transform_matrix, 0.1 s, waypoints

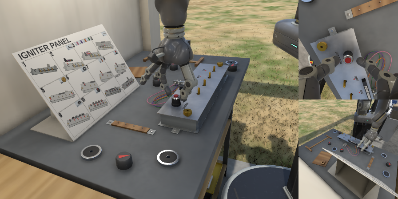R 512 104 94, 0 0 -100, 70 -71 0, 40, tips 0 -33 175, 30 124 157, 0 31 178, -30 123 159. Base. Camera 538 795 428, 8 -89 -46, -100 -5 -8
matrix: 0.714 0.701 0.003 0.512 0.701 -0.714 -0.002 0.104 0.001 0.004 -1.000 0.094; gripper: 0.040; thumb: 0.000 -0.033 0.175; index: 0.030 0.124 0.157; middle: 0.000 0.031 0.178; ring: -0.030 0.123 0.159
base: 0.000 0.000 0.000

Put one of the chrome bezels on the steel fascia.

matrix: 0.715 0.699 -0.001 0.511 0.699 -0.715 -0.003 0.105 -0.003 0.002 -1.000 0.107; index: 0.030 0.125 0.157; ring: -0.030 0.125 0.157
